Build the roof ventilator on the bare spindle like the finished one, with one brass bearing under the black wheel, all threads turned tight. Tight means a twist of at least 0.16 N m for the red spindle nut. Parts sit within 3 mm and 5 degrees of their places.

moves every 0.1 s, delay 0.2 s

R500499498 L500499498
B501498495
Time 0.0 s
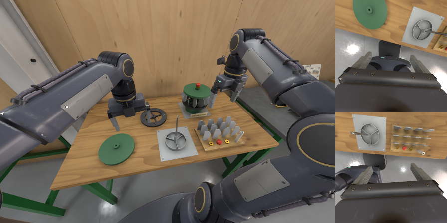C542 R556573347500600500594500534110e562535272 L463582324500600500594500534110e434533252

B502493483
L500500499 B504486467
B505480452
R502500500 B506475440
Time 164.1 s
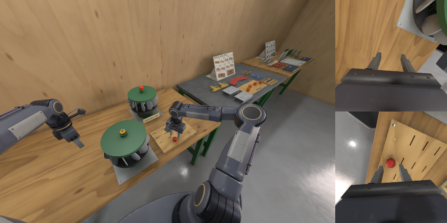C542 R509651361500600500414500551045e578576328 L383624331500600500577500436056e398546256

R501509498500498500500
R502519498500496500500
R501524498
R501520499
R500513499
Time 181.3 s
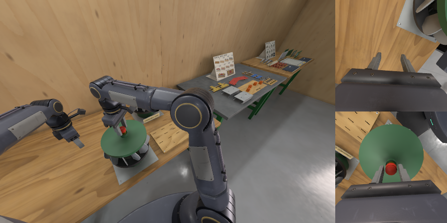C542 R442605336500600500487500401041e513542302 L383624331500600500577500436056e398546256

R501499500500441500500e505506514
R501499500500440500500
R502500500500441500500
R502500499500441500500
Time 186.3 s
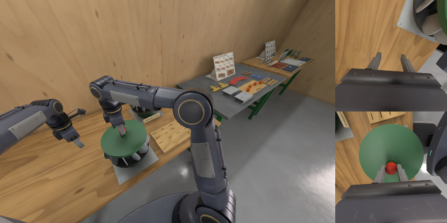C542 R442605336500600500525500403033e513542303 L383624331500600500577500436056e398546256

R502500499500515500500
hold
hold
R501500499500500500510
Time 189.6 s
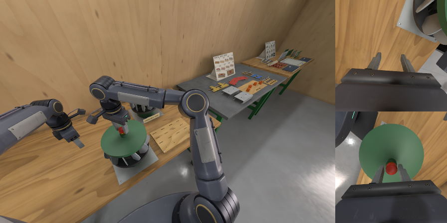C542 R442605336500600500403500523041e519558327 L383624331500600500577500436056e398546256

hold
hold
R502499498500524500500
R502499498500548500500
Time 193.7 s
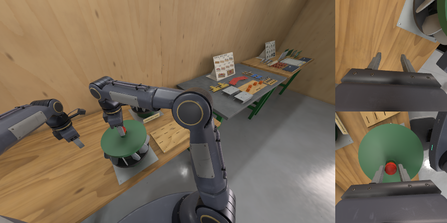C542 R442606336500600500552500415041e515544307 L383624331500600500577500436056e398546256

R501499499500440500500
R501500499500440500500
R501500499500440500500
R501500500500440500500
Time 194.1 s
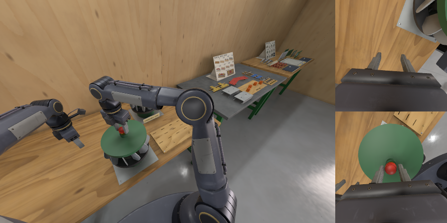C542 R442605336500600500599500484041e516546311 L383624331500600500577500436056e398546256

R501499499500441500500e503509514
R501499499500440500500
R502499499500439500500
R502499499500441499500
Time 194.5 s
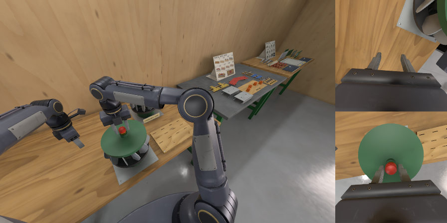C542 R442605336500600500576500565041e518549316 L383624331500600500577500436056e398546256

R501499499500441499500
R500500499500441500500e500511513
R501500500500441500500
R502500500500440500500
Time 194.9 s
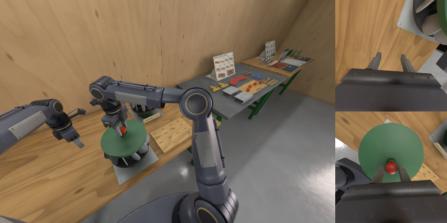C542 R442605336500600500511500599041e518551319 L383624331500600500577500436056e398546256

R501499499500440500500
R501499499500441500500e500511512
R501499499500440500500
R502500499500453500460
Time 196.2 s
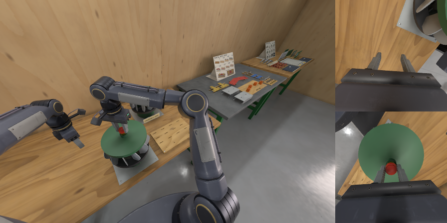C542 R442606336500600500402500519033e519558327 L383624331500600500577500436056e398546256

R502499499500557500500e500493492
R502499499500557500500
R502499499500557500500
R502499499500557500500
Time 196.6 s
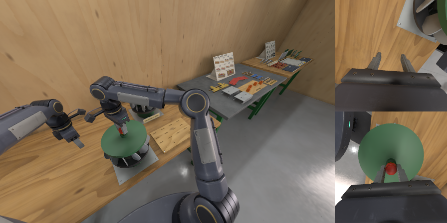C542 R442606336500600500431500572033e519555323 L383624331500600500577500436056e398546256

R502499499500559500500
R502499499500558500500e499493491
R502499499500559500500
R502499499500558500500
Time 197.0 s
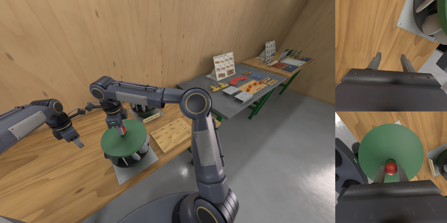C542 R442606336500600500505500600033e518551319 L383624331500600500577500436056e398546256

R502499498501558500500
R502499498500559500500e497494491
R502499498500558500500
R502499498500559500500
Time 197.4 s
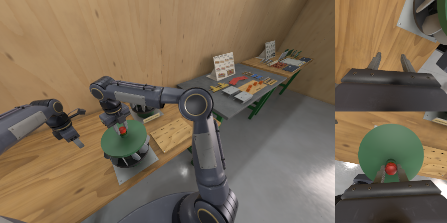C542 R442606336500600500577500564033e518548315 L383624331500600500577500436056e398546256

R502499498500558500500
R502499498500558500500
R502499498500558500500
R502499498500557500500e496496492
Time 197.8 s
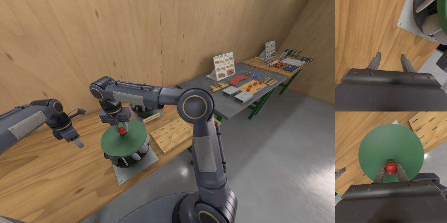C542 R442606336500600500599500487033e516545310 L383624331500600500577500436056e398546256

R502499498500545500500
R502499498500533500500
R502499498500527500500
R502499498500524500500
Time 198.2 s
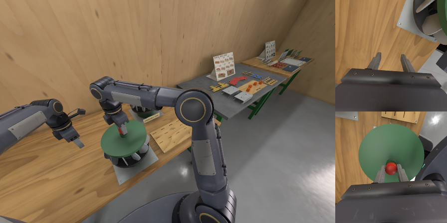C542 R442606336500600500567500426033e515544307 L383624331500600500577500436056e398546256

R502499498500516500500
hold
hold
R502499499500500500500
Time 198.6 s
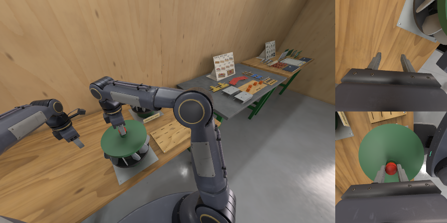C542 R442606336500600500546500411033e514543305 L383624331500600500577500436056e398546256

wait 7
R502499499500500500512
hold
hold
hold
hold
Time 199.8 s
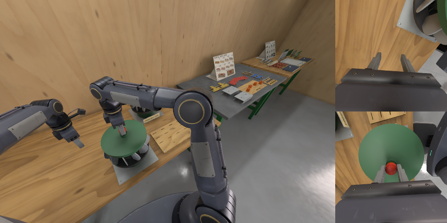C542 R442606336500600500546500411045e514543306 L383624331500600500577500436056e398546256

hold
R501486499500501500500
R505473497
R523469492
R542473486
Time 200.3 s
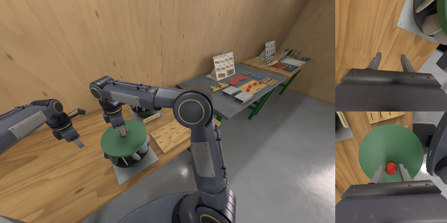C542 R442602336500600500545500411045e515543305 L383624331500600500577500436056e398546256

R554477483
R555481482
R546486485
R534490489
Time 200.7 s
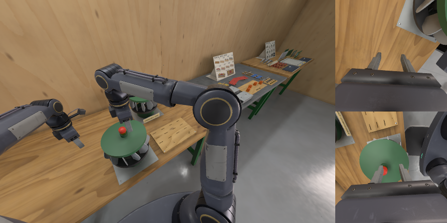C542 R459592331500600500545501411045e533536297 L383624331500600500577500436056e398546256

R518495494
R507498497
hold
hold
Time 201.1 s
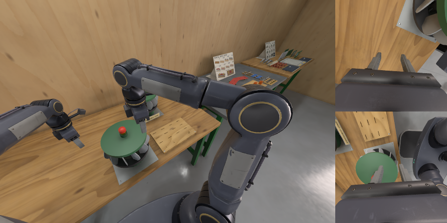C542 R470588327500600500545500411045e541534292 L383624331500600500577500436056e398546256

R501499499
hold
hold
hold
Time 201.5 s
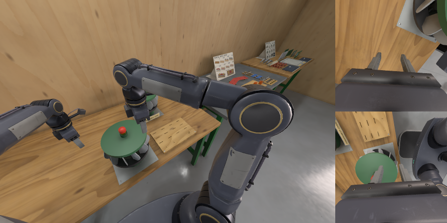C542 R470588327500600500545500411045e541534292 L383624331500600500577500436056e398546256

hold
hold
hold
hold
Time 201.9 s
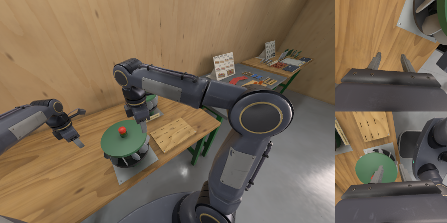C542 R470588327500600500545500411045e541534292 L383624331500600500577500436056e398546256

hold
hold
hold
hold
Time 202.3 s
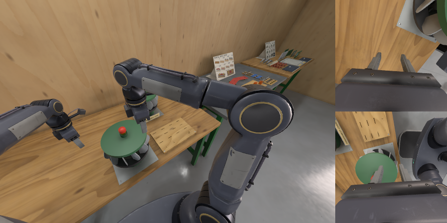C542 R470588327500600500545500411045e541534292 L383624331500600500577500436056e398546256

done
